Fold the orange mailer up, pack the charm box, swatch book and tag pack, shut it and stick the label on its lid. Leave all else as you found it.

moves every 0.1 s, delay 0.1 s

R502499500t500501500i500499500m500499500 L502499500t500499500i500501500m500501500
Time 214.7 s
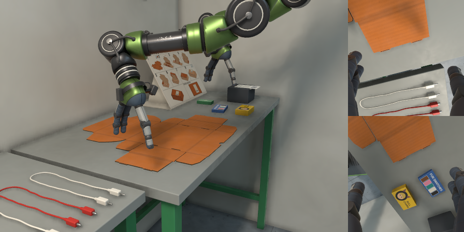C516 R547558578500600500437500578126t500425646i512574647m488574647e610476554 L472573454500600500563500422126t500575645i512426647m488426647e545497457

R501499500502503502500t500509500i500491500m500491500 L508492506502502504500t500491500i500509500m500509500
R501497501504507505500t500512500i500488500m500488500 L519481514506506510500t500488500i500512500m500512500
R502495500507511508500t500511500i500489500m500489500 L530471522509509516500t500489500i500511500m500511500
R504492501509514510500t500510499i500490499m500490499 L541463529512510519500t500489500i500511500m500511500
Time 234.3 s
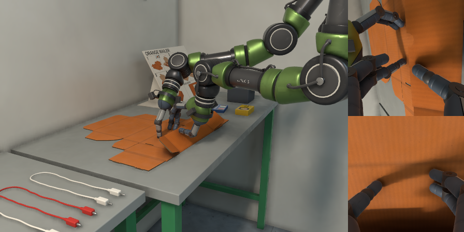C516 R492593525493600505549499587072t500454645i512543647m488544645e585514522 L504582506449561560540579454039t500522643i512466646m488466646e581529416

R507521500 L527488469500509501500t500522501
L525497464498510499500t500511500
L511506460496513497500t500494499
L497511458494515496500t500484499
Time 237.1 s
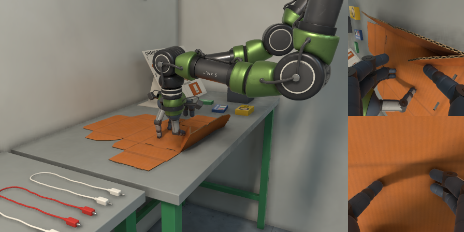C516 R492593525494600504549499587072t500455645i512544646m488545645e585515522 L510578496531570565470572437052t500535645i512466646m488466646e568528424

L523512496
L514508497t500499501
L501499500500500500500t500500501
L486486504500497500500
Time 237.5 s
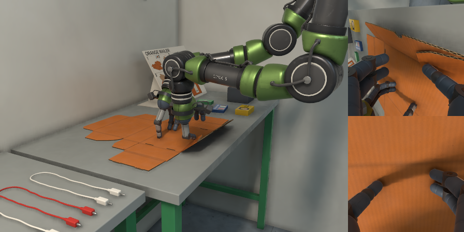C516 R492593525494600504549499587072t500455645i512544646m488545645e585515522 L517581495534570563467572439051t500534645i512466646m488466646e573529421

L472476504500494500500t500501500
L464471500500493499500
L457471494500493499500t500501500
L450474491500494500500t500501500
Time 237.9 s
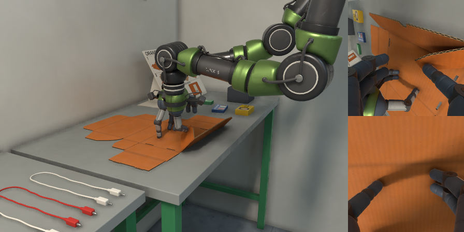C516 R492593525494600504549499587072t500455645i512544646m488545645e585515522 L509573495530569565471572437052t500535646i512466646m488466646e570528423

L442479490500494500500
L436486492500495500500
L433497494501496499500
L433510497504496499500
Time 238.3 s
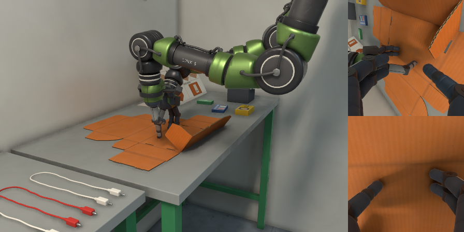C516 R492593525494600504549499587072t500455645i512544646m488545645e585515522 L490566492526569567475572436052t500535646i512466646m488466646e558526427

L435523499506497498500
L438532501507496498500
L444535502507497498500
L452534502507497498500
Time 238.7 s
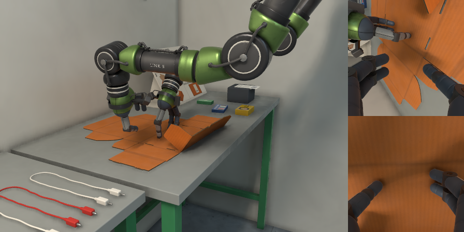C516 R492593525494600504549499587072t500455645i512544646m488545645e585515522 L468573492526563573479577440052t500535646i512466646m488466646e540519431

L458531502506497498500
L467524502504497499500
L480515501502498500500
hold
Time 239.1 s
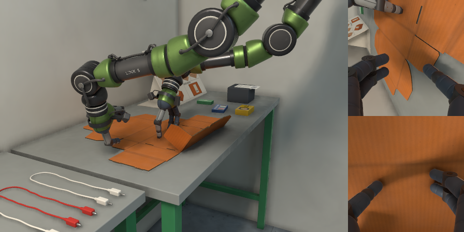C516 R492593525494600504549499587072t500455644i512544646m488545645e585515522 L455582493525557578483582446052t500535646i512466646m488466646e522506435

hold
hold
hold
hold
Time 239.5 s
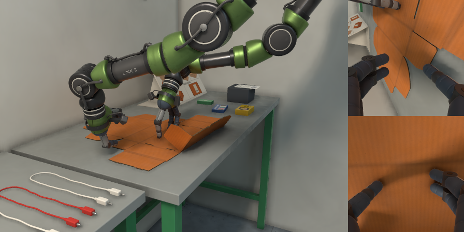C516 R492593525494600504549499587072t500455644i512544646m488545645e585515522 L454583492524557578483582446052t500535646i512466646m488466646e519503435

L499501501
L499505502
R508521499 L499515503
L501519505
L503515507
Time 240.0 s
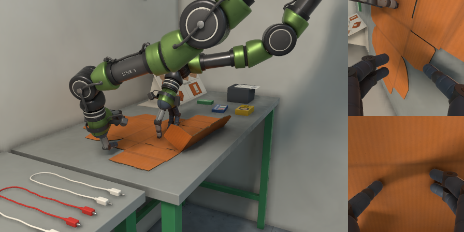C516 R492593525494600504549499587072t500455644i512544646m488545645e585515522 L454586493525557578483582446052t500535646i512466646m488466646e517502436

R508521499 L505507508
L505503509
L506502508
Lt500501500
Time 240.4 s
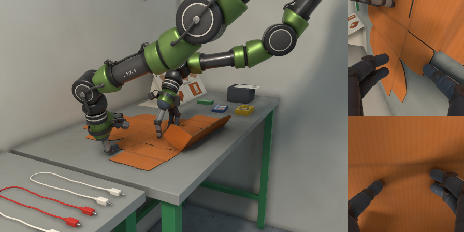C516 R492593524494600504549499587072t500456644i512544646m488546645e585515522 L454588494524558578482582445052t500535645i512466646m488466646e515500437

R508521499 L505501506503500498500t500501500
L504498504507500497500
L504493503511500495500
L504489502512500495500t500498500
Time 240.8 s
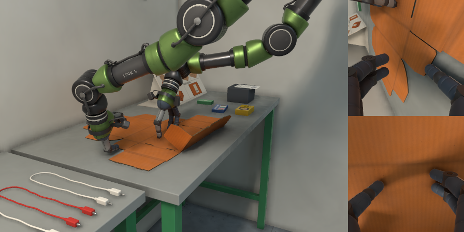C516 R492593524494600504549499587071t500456644i512544646m488547645e585515521 L454587495524555580483583448056t500539645i512466646m488466646e516500437

L505485504511500495500t500495500
L506482506508500496500t500491500
L509480512t500490500
L513479518501500499500t500489500
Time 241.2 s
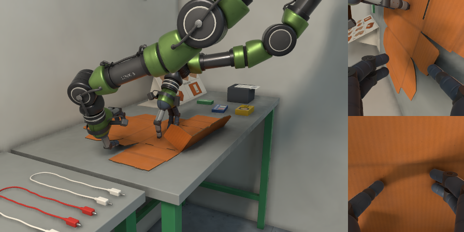C516 R492593524494600505549499587071t500457644i512544646m488547645e586515521 L454581495526546585486589456059t500542645i512466646m488466646e516501434

L517478525497501500500t500489500
L521480533493501501500t500491500
L524485538491500502500t500497501
L525492540491500502500t500504502
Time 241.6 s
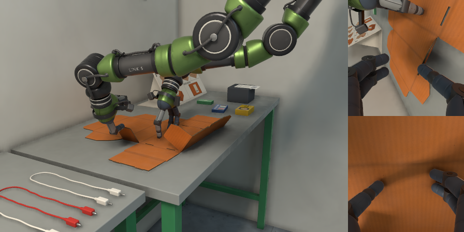C516 R492593524494600505549499587071t500456644i512544646m488546645e585515522 L459573501526552582484586451042t500525644i512466646m488466646e525508435

L525501540492500502500t500509503
L524512539493500502500t500512503
L522523536495500501500t500515503
L519532531t500518503
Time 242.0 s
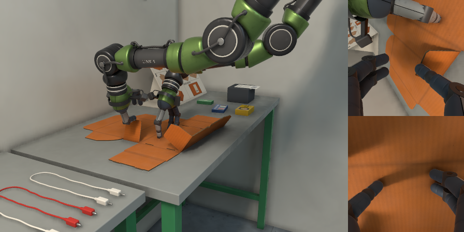C516 R492593524493600505549499587072t500455644i512544646m488545645e585515522 L467573514524560576481580443041t500523644i512466646m488466646e531511441

L515534526t500514501
L512535519
L508530513
L505520507t500501499
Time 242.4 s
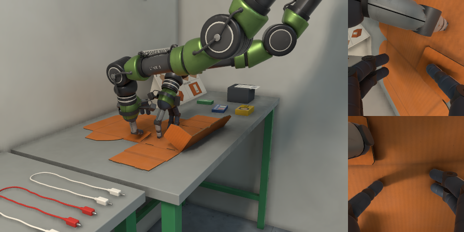C516 R492593524494600504549499587072t500455644i512544646m488545645e586515521 L472584522524561575482579442056t500539646i512466646m488466646e531509447

L502506502
L500489498
L495474491
L487464479t500506501
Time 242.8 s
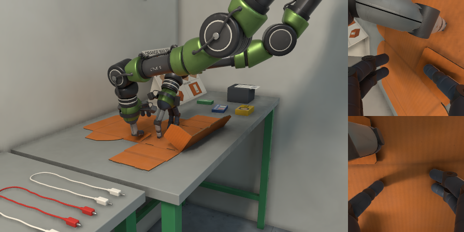C516 R492593524494600504549499587071t500456644i512543646m488546645e585515521 L472584522524562575481579441055t500538645i512466646m488466646e530508448

L479463468
L473467458t500499500
L472476449t500495500
L477487442t500494500
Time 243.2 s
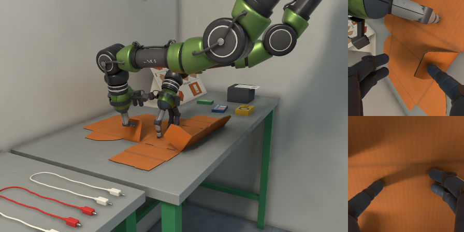C516 R492593524494600504549499587071t500456644i512543646m488546645e585515521 L465572511524561575481579441058t500541646i512466646m488466646e531511442

L486500436501500500500
L496512434502500499500
L503521433502500499500
L506525433502500499500
